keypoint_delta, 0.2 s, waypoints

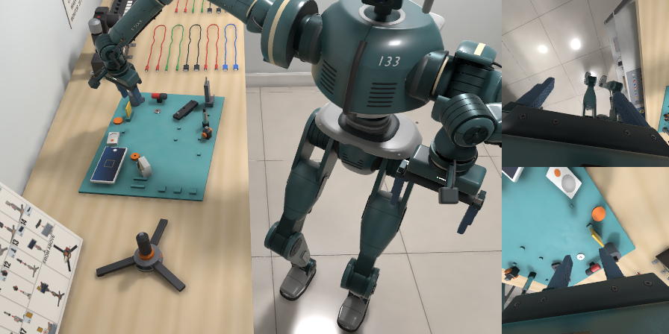R -380 919 1217, 11 97 20, -83 -3 56, 50. L 312 653 531, 0 100 0, -85 0 53, 110. Base. Camera 1025, 0 71 70, 100 0 0

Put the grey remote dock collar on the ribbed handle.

R486506557505497511500499502 L500500500 B500500500
